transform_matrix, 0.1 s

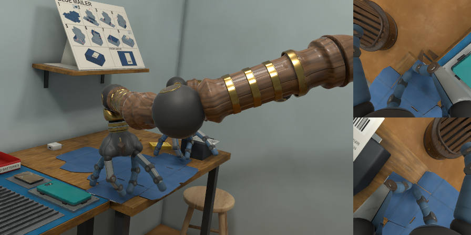R 727 -188 835, -26 0 -96, 4 100 -1, 11, tips 0 -15 179, 140 0 161, 0 15 179, -140 0 160. L 700 237 834, -26 2 -96, 8 100 0, 10, tips 0 15 179, 140 0 161, 0 -15 179, -141 0 160. Base. Camera 78 1113 1309, 47 -86 -21, -86 -50 11
right matrix: -0.963 0.045 -0.265 0.727 0.045 0.999 0.005 -0.188 0.265 -0.007 -0.964 0.835; gripper: 0.011; thumb: 0.000 -0.015 0.179; index: 0.140 0.000 0.161; middle: 0.000 0.015 0.179; ring: -0.140 0.000 0.160
left matrix: -0.961 0.080 -0.265 0.700 0.076 0.997 0.023 0.237 0.266 0.001 -0.964 0.834; gripper: 0.010; thumb: 0.000 0.015 0.179; index: 0.140 0.000 0.161; middle: 0.000 -0.015 0.179; ring: -0.141 0.000 0.160
base: 0.000 0.000 0.000

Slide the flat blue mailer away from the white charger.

right matrix: -0.960 0.062 -0.274 0.702 0.060 0.998 0.018 -0.184 0.275 0.000 -0.962 0.835; gripper: 0.010; index: 0.140 0.000 0.160; ring: -0.136 0.000 0.163
left matrix: -0.957 0.097 -0.273 0.683 0.093 0.995 0.027 0.242 0.275 0.000 -0.961 0.833; index: 0.140 0.000 0.160; middle: 0.000 -0.014 0.179; ring: -0.136 0.000 0.162
base: 0.000 0.000 0.001
